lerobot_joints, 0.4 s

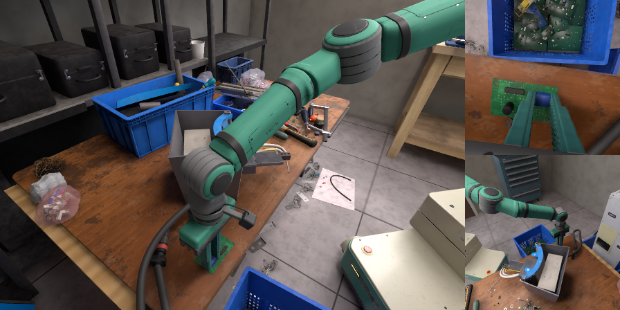R joints 19 68 -101 47 -100 67 -103, 770 62 18, 0 0 -100, 71 71 0, 21. Camera 795 384 570, -17 -79 -60, -98 19 3
{"j1.pos": 18.9, "j2.pos": 67.5, "j3.pos": -100.7, "j4.pos": 46.9, "j5.pos": -100.1, "j6.pos": 67.2, "j7.pos": -102.8, "grip.pos": 17}

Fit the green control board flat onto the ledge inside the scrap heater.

{"j1.pos": 20.1, "j2.pos": 68.7, "j3.pos": -100.8, "j4.pos": 49.6, "j5.pos": -100.1, "j6.pos": 68.3, "j7.pos": -101.5, "grip.pos": 0}
